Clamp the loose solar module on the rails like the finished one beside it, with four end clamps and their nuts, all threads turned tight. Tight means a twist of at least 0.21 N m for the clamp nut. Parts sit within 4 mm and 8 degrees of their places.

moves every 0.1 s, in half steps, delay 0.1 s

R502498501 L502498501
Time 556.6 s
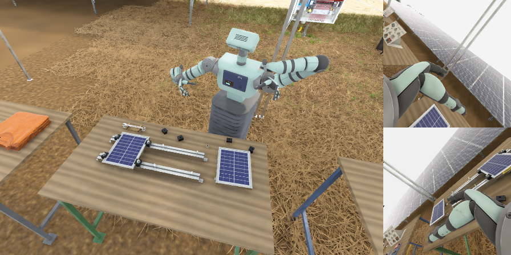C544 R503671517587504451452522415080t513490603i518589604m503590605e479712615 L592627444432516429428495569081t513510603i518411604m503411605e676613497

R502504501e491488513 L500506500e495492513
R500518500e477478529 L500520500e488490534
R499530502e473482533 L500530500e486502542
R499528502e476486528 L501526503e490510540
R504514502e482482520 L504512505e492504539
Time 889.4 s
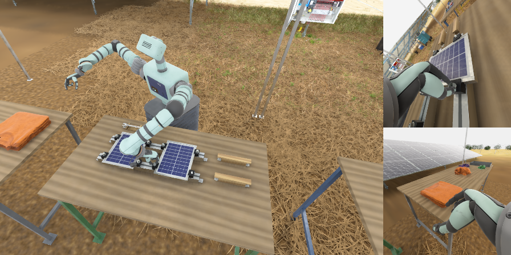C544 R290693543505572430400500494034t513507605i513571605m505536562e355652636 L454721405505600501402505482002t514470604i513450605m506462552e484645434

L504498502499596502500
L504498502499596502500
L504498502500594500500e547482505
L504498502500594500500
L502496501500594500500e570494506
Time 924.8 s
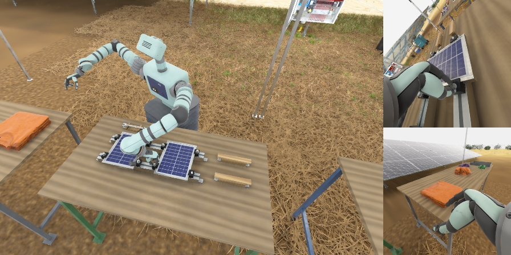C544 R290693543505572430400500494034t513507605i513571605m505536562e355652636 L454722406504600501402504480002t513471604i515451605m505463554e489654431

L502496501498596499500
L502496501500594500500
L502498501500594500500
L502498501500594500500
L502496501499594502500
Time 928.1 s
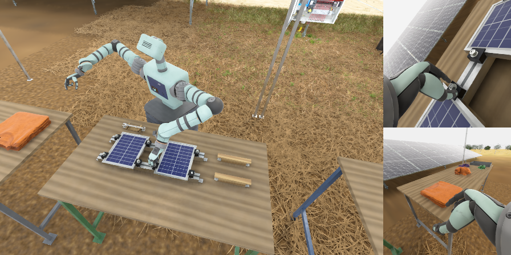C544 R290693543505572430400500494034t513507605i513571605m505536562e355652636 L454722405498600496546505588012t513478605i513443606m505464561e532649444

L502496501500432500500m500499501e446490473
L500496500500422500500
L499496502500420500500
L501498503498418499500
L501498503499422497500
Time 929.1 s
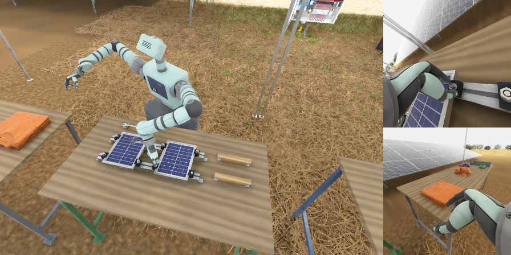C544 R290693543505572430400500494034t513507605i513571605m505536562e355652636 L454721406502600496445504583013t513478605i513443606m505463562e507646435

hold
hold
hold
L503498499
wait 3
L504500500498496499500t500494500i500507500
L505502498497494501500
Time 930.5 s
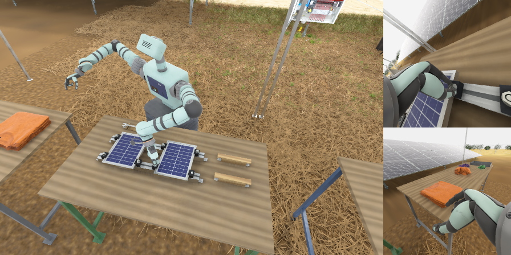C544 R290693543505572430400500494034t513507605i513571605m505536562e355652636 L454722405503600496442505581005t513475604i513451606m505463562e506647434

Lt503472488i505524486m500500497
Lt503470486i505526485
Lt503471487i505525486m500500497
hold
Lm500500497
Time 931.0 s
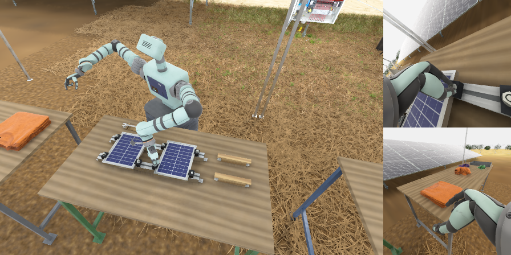C544 R290693543505572430400500494034t513507605i513571605m505536562e355652636 L454722405503600496442505581002t513472604i514453605m505463559e506647434

hold
L502498501500510500500
L502498501500522500500m500500498
L503496499500530500500
L503496499500536500500
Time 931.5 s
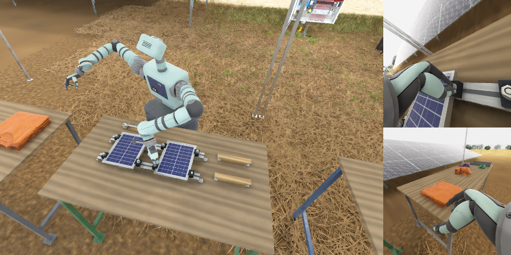C544 R290693543505572430400500494034t513507605i513571605m505536562e355652636 L454722405502600496451505587002t513472604i513453605m505463556e508647435

L503498499499540502500m500500498
L503498499499540502500
L503496499500540500500
L503496499500540500500m500499498
L503498499499540502500
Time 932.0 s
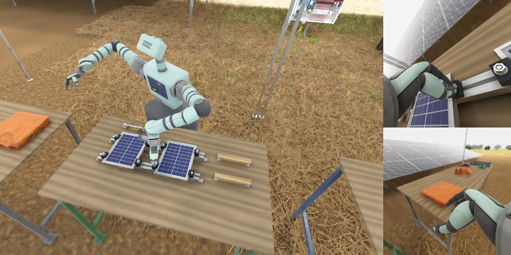C544 R290693543505572430400500494034t513507605i513571605m505536562e355652636 L454722405500600495486505599002t515472604i514453605m506463554e518647437

L502498501499540502500
L502496501500540500500
L503496499500540500500
L500496500499540502500t498473487i506526485
L500496500499538502500
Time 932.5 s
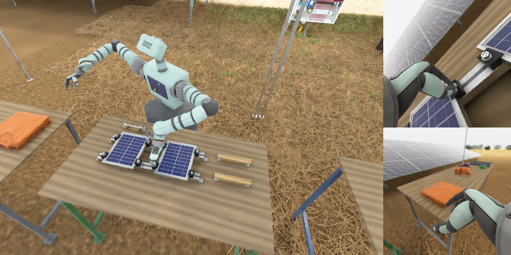C544 R290693543505572430400500494034t513507605i513571605m505536562e354652636 L455722405498600495524505597002t517472604i513453605m506462552e528649441

L502496501500534500500
L502496501500528500500
L500496500500520500500
L500496500499516502500t495473487
L502496501499510502500
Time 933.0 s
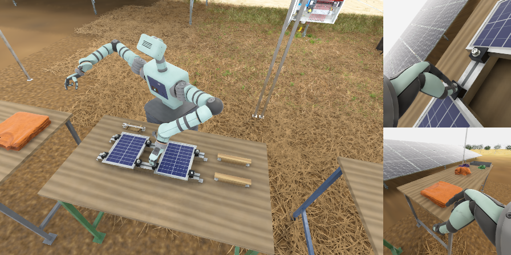C544 R290693543505572430400500494034t513507605i513571605m505536562e354652636 L454722405497600495548506587002t519472604i513453605m506462552e533649444

hold
hold
Lt493473487i505527485
hold
Lt497486495i503515494
Lt501500500i500501500
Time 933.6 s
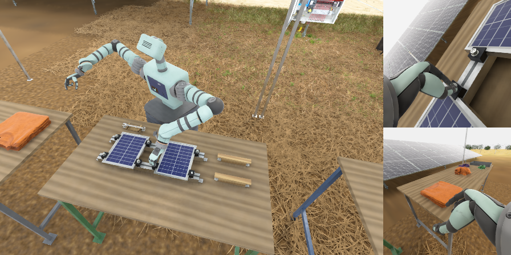C544 R290693543505572430400500494034t513507605i513571605m505536562e354652636 L455722405496600495550506586003t519472604i514452606m506462552e534649445

Lt500501500i499499500
Lt499501500
Lt499501499i500498499
Lt499502499i500498499
Lt497505500i500493500m500501504
Lt495505500m500501503
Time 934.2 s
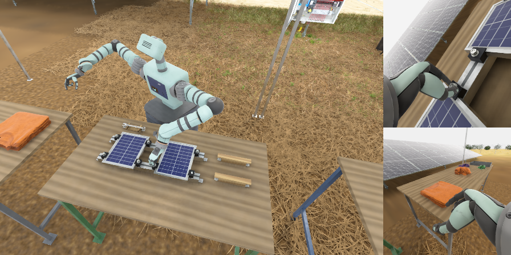C544 R290693543505572430400500494034t513507605i513571605m505536562e354652636 L454722405496600495551506586007t519475604i513449605m506462552e534649445

Lt495503501m500501506
Lt497500500m500500503
Lt498499500m500500505
Lm500500502
L502496501m500500502
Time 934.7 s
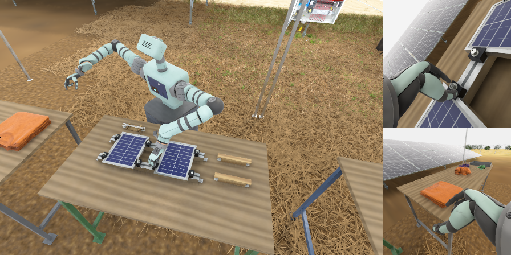C544 R290693543505572430400500494034t513507605i513571605m505536562e355652636 L454722405496600495551506586013t514478604i513443605m506463559e534649445

L501494503m500500502
hold
L502496501
Lm500500501
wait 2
L502490501t500502500i500499500
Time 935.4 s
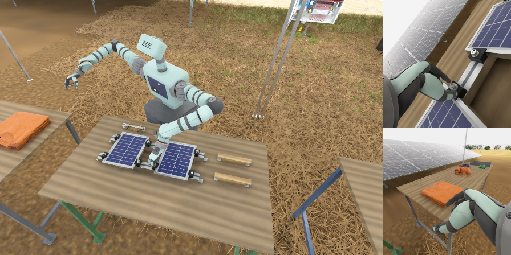C544 R290693543505572430400500494034t513507605i513571605m505536562e355652636 L454722405496600495551506586012t513478604i513443605m506463562e534649445

L502482501
L501470503
L501458503
L504446502
L504440502
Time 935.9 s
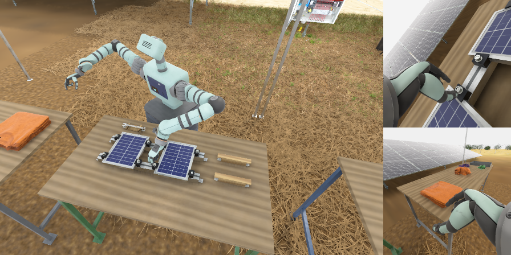C544 R290693543505572430400500494034t513507605i513571605m505536562e355652636 L454714405496600495551506586015t513480604i513442605m506463562e536648447

L503450504
L504466502
L502484501
hold
hold
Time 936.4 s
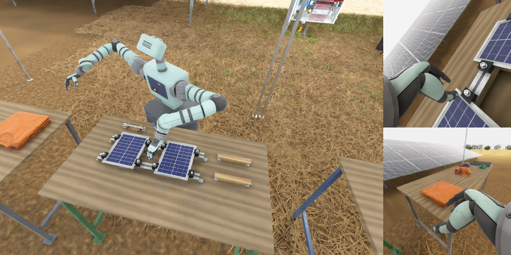C544 R290693543505572430400500494034t513507605i513571605m505536562e354652636 L455705405496600495551506586015t513480604i513442605m506463562e538647449

L502496501
hold
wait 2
L496498503503496499500
L484500509511488501500
L465500518519474503500e457484474
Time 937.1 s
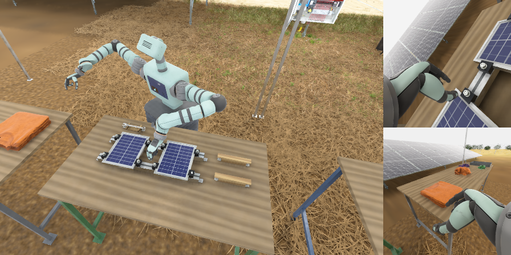C544 R290693543505572430400500494034t513507605i513571605m505536562e354652636 L453706406496600499547503588015t513480604i513442605m506463562e536647447

L447500526523460504500e431476464
L431502540529448502500
L419504556531434501500
L412504573530424498500
L413504592524416493500
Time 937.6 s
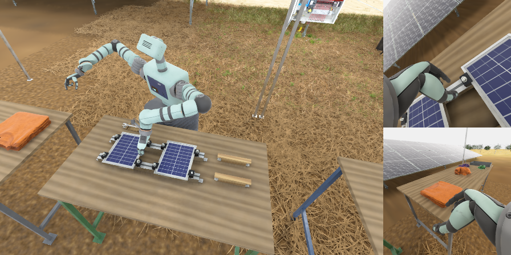C544 R290693543505572430400500494034t513507605i513571605m505536562e354652636 L433707419489597521495478597015t513480604i513442605m506463562e510641437

L422504610518412487500
L434504626510410482500
L449502634499414477500e350508516
L467498632489420474500
L484496626485430473500
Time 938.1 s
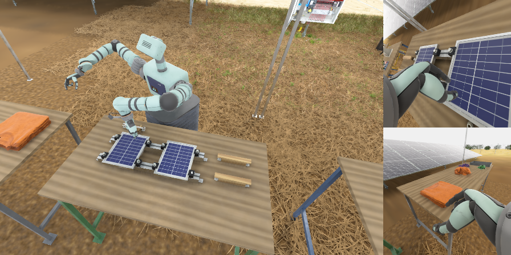C544 R290693543505572430400500494034t513507605i513571605m505536562e355652636 L417708449488598517427480566015t513480604i513442605m506463562e477639438

L496492612482444474500
L503492591483458477500e421516536
L507492566486470483500e447518526
L508494536491482491500
L505496512
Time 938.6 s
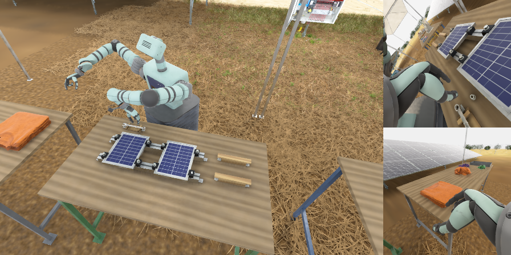C544 R290693544505572430400500494034t513507605i513571605m505536562e355652636 L416707473504600499405505530015t513480604i513442605m506463562e452642448

hold
hold
hold
L504510502
L504526502
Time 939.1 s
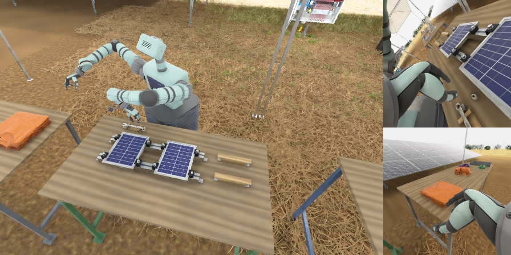C544 R290693544505572430400500494034t513507605i513571605m505536562e355652636 L416708474505600499404505529015t513480604i513442605m506463562e451643448

L504550500500502500500
L505568498
L504578500502502501500
L506578501501504503500
L506566501
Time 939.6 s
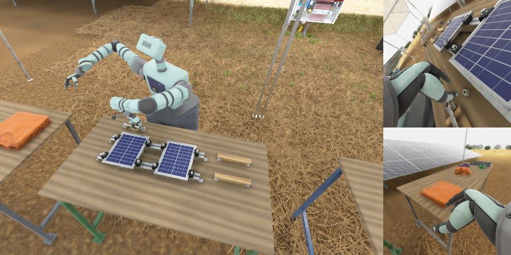C544 R290693543505572430400500494034t513507605i513571605m505536562e355652636 L417724474505600499405505530015t513480604i513442605m506463562e448653447

L504552500
L504538500e496536498
L504526500
L504516500500500500500
L503510499
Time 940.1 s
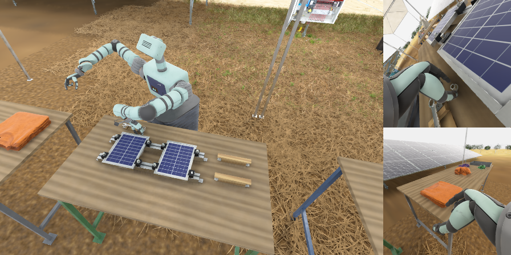C544 R290693543505572430400500494034t513507605i513571605m505536562e355652636 L417737474505600499405505531015t513480604i513442605m506463562e447664446

hold
hold
hold
L504498500500498500500t500496501i500505500
L504500500499496502500
L502500501t500495500i500505500
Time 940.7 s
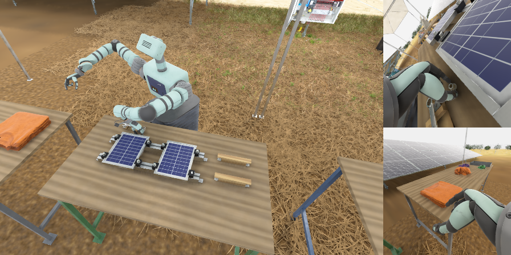C544 R290693544505572430400500494034t513507605i513571605m505536562e355652636 L417738474504600499405505530012t513479605i513445606m506463562e447665446

L503500499500498500500t500493500i500506500
Lt500493499i500506500
Lt500494500i501506500
Lt500494500i501506500
Lt501496499i501504499
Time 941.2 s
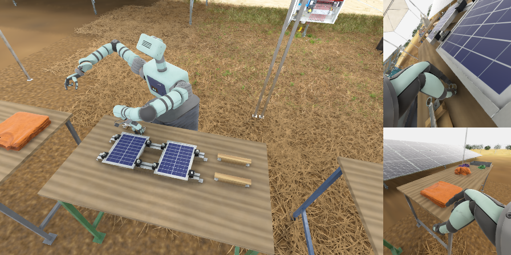C544 R290693543505572430400500494034t513507605i513571605m505536562e355652636 L417738474504600499404504529004t513474605i514451606m506463562e447665446

Lt501492497i501508497m500500498
Lt501487495i502511495m500500497
hold
Lt501487496i502512496m500500497
hold
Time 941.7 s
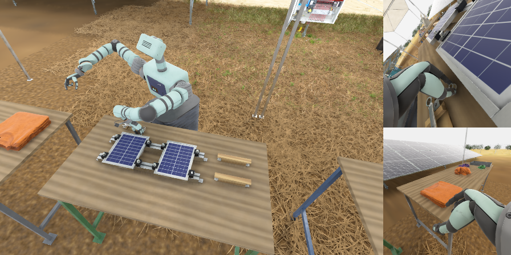C544 R290693543505572430400500494034t513507605i513571605m505536562e355652636 L417738474504600499404505529002t513472604i514452606m506463559e447665446

L504494502m500500497
L504486502
L503462499
L503438499t502488496i501512495m500500498
L505422498500496500500
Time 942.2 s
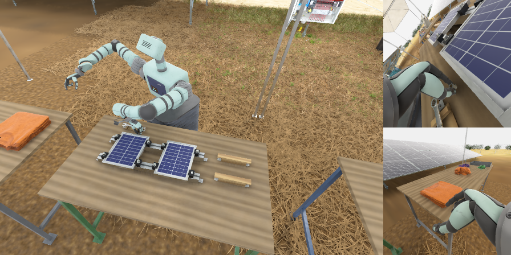C544 R290693543505572430400500494034t513507605i513571605m505536562e355652636 L417730474504600499404504529002t512473604i514452606m506463556e448660446

L510414494500492500500
L520426484500478500500m500499498
L530448475501464498500
L540468465501452498500e559508464
L547482460500444500500
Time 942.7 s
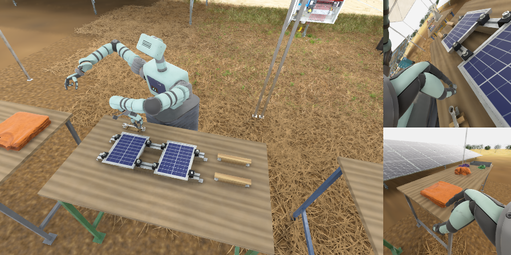C544 R290693544505572430400500494034t513507605i513571605m505536562e355652636 L422714470504600500400504508003t513473604i513452606m506462553e455650443

L552492455500440500500
L553496454499436497500
L553498454501434498500
L552500455500434500500
L554500456500436500500
